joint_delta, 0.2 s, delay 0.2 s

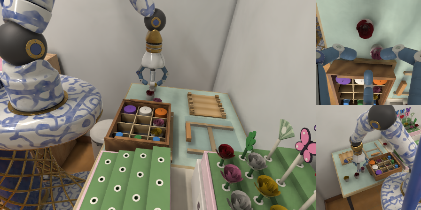R joints -69 30 -40 120 28 39 35, 383 226 885, 2 0 -100, 91 -42 2, 45, tips 0 -30 132, 27 15 133, -26 15 133. Torso joints 524. Base. Camera 441 -452 1247, -3 83 -55, 99 9 8

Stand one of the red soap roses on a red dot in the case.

R483546523468540504572501t500500500i500500500m500500500 B500500500
